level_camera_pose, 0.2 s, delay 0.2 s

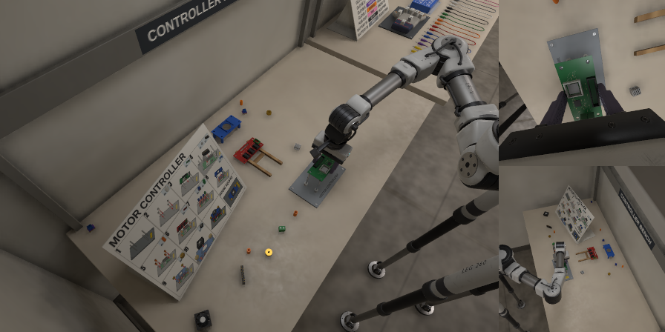R 273 801 555, -1 100 0, -78 -1 63, 57. Base. Camera 900, 2 83 56, 100 -2 0
R568700389499600500422499563057 B500500500

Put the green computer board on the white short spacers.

R568703389499600500422499563047
